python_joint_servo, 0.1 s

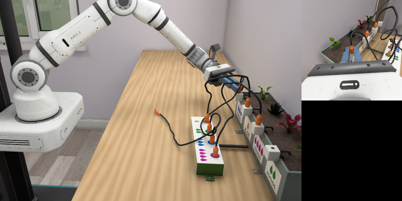R joints -19 50 83 -90 66 -50, 783 35 138, 58 -77 -27, -80 -61 0, 12. Torso joints 381. Base. Camera 544 -823 464, -7 91 -41, 100 8 0
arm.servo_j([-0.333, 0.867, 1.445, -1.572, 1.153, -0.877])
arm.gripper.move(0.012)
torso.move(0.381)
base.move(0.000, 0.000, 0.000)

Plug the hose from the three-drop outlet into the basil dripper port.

arm.servo_j([-0.332, 0.864, 1.447, -1.582, 1.149, -0.873])
arm.gripper.move(0.000)
